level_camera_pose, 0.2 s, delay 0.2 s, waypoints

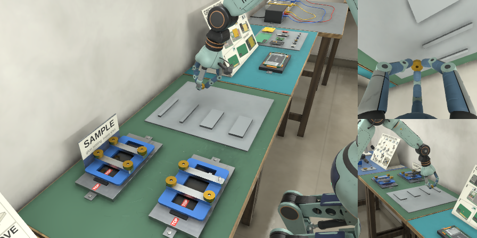R 70 475 927, -23 96 14, -97 -21 -12, 21, tips 0 -19 145, 16 9 145, -16 9 145. Base. Camera 554, -1 56 83, 100 2 0
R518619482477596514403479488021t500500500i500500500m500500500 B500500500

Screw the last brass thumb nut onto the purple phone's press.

R518616457471595513434490426006t500509496i487494494m512492494 B501499500
